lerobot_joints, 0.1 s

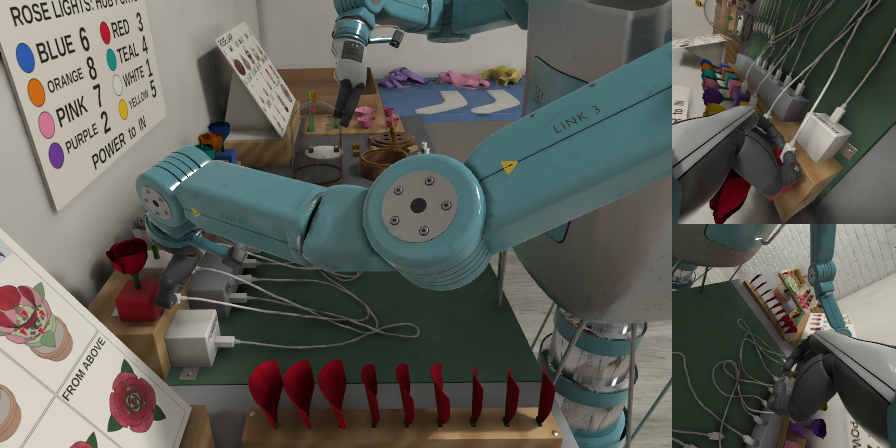R joints 53 68 -43 125 96 -67 -46, 397 -220 258, 24 -1 -97, 0 100 -1, 9, tips 18 30 106, 18 64 108, 6 44 74. L joints 63 8 -53 51 57 -59 -73, 642 68 102, 44 20 -87, -1 98 22, 2, tips 22 -35 106, 19 -58 108, 6 -45 63. Torso joints 328. Base. Camera 389 608 512, 3 -88 -48, -100 -1 -3
{"right_j1.pos": 52.8, "right_j2.pos": 68.0, "right_j3.pos": -43.1, "right_j4.pos": 125.3, "right_j5.pos": 95.7, "right_j6.pos": -67.1, "right_j7.pos": -46.3, "right_grip.pos": 9, "right_thumb_x.pos": 17.7, "right_thumb_y.pos": 29.9, "right_thumb_z.pos": 106.5, "right_index_x.pos": 17.9, "right_index_y.pos": 64.2, "right_index_z.pos": 107.9, "right_middle_x.pos": 6.2, "right_middle_y.pos": 43.7, "right_middle_z.pos": 73.7, "left_j1.pos": 63.5, "left_j2.pos": 7.7, "left_j3.pos": -52.7, "left_j4.pos": 50.7, "left_j5.pos": 57.3, "left_j6.pos": -58.8, "left_j7.pos": -72.7, "left_grip.pos": 2, "left_thumb_x.pos": 22.3, "left_thumb_y.pos": -34.6, "left_thumb_z.pos": 106.4, "left_index_x.pos": 19.0, "left_index_y.pos": -57.6, "left_index_z.pos": 108.4, "left_middle_x.pos": 6.5, "left_middle_y.pos": -44.8, "left_middle_z.pos": 62.6, "t1.pos": 328.5, "forward.pos": 0.0, "left.pos": 0.0, "turn_left.pos": 0.0}

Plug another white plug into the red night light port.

{"right_j1.pos": 52.9, "right_j2.pos": 67.7, "right_j3.pos": -43.3, "right_j4.pos": 124.9, "right_j5.pos": 95.6, "right_j6.pos": -67.3, "right_j7.pos": -46.4, "right_grip.pos": 10, "right_thumb_x.pos": 17.6, "right_thumb_y.pos": 30.0, "right_thumb_z.pos": 106.4, "right_index_x.pos": 17.1, "right_index_y.pos": 64.3, "right_index_z.pos": 108.3, "right_middle_x.pos": 6.2, "right_middle_y.pos": 43.9, "right_middle_z.pos": 73.7, "left_j1.pos": 64.0, "left_j2.pos": 7.3, "left_j3.pos": -52.4, "left_j4.pos": 49.1, "left_j5.pos": 57.4, "left_j6.pos": -58.2, "left_j7.pos": -73.5, "left_grip.pos": 0, "left_thumb_x.pos": 20.3, "left_thumb_y.pos": -55.1, "left_thumb_z.pos": 93.8, "left_index_x.pos": 22.8, "left_index_y.pos": -37.6, "left_index_z.pos": 94.4, "left_middle_x.pos": 6.5, "left_middle_y.pos": -44.3, "left_middle_z.pos": 62.8, "t1.pos": 328.5, "forward.pos": 0.2, "left.pos": 0.0, "turn_left.pos": 0.0}
